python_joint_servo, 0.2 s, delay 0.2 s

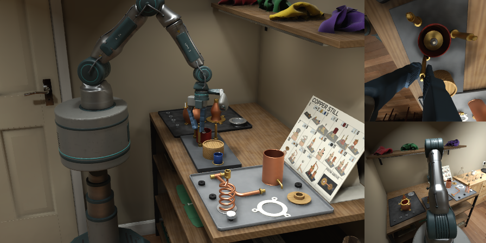R joints 24 37 113 -21 33 117, 465 -248 107, -10 -17 -98, 84 -55 1, 11. Torso joints 272. Base. Camera -51 -1941 825, 23 90 -36, 97 -25 -2
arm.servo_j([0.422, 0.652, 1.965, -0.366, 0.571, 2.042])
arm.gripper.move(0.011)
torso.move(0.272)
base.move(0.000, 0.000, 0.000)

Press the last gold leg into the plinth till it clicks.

arm.servo_j([0.423, 0.676, 1.944, -0.369, 0.567, 2.044])
arm.gripper.move(0.000)
